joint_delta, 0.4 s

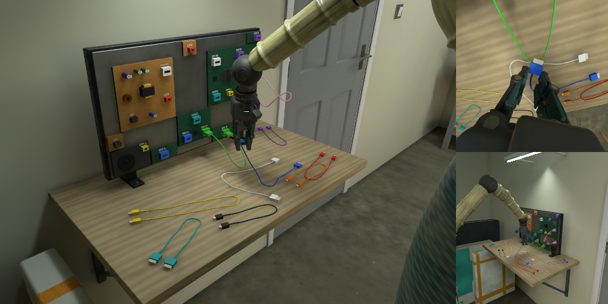R joints 141 2 20 95 -24 -47 59, 789 -68 119, 7 -3 -100, -48 -88 -1, 22. Torso joints 550. Camera 14 575 589, 71 -54 -45, -60 -80 1

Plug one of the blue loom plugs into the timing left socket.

R425493597392428448281478 T501
